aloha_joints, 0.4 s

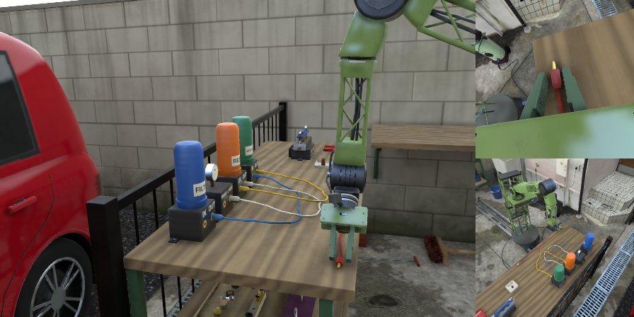R joints -6 60 118 -98 -50 3, 703 254 13, -16 74 -65, 98 21 0, 28. Torso joints 778. Base. Camera 448 1116 492, 51 -82 -24, -85 -52 -3
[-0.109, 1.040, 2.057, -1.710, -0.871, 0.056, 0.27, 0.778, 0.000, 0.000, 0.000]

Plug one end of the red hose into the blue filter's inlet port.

[-0.110, 1.050, 2.054, -1.703, -0.869, 0.047, 0.24, 0.778, 0.000, 0.000, 0.000]
